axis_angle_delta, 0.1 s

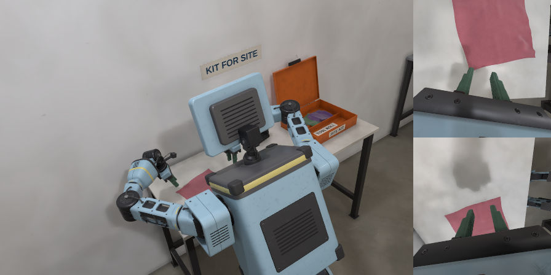R 476 -117 140, -1 0 -100, -100 -9 1, 36. L 554 190 104, -8 -37 -93, -98 19 1, 37. Base. Camera -680 534 1213, 75 -34 -56, -49 -86 -13

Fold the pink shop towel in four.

right position: 1.3 1.2 -0.3; rotation: 0.03 -0.04 1.00 1.7
left position: -2.4 -1.1 1.5; rotation: 0.77 -0.10 0.63 8.7
base: 0.0 0.0 0.0
